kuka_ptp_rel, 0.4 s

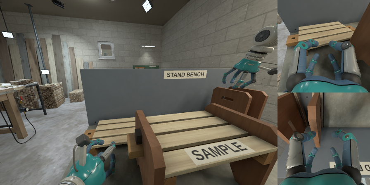R joints 61 129 -93 93 121 -47 -53, 255 -742 245, 33 -14 -93, 89 38 25, 57, tips 0 -35 123, 35 0 123, 0 35 123, -35 0 123. L joints 70 13 -111 97 -29 -63 -106, 413 -109 65, 69 -68 -26, -36 -63 68, 41, tips 0 28 123, 27 0 123, 0 -27 123, -27 0 123. Torso joints 485. Base. Head -35 15. Camera 152 -54 327, 79 -56 -26, -58 -81 0

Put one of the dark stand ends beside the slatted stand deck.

R: PTP_REL {A1 1.08, A2 -0.93, A3 -3.36, A4 -4.64, A5 3.51, A6 0.26, A7 -5.98}
R: GRIP(57.6)
